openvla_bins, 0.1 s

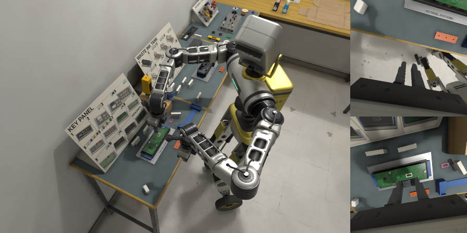R -88 59 1237, -2 62 79, 44 -70 56, 31. L 53 190 1111, -1 62 78, 44 -70 56, 15. Base. Camera 1960, 2 -62 -78

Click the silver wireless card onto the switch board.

128 131 132 128 128 128 0 128 128 128 128 128 128 35 128 128 128
